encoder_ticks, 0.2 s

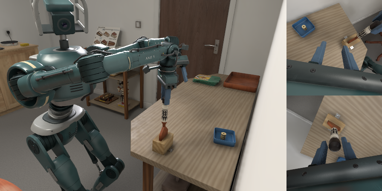R joints 108 -4 -96 59 110 -94 25, 495 68 252, -1 1 -100, -61 79 1, 35. L joints 113 67 -98 105 -72 61 -10, 512 244 288, 44 -47 -77, -73 -68 0, 40. Torso joints 343. Base. Camera 738 -661 608, -39 83 -40, 90 43 1
3282,2006,960,2719,3301,981,2333,35,3333,2815,933,3243,1233,2743,1935,40,343,0,0,2048

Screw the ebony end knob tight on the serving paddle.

3268,2009,986,2722,3275,969,2048,35,3334,2815,933,3243,1234,2744,1935,40,343,0,0,2048
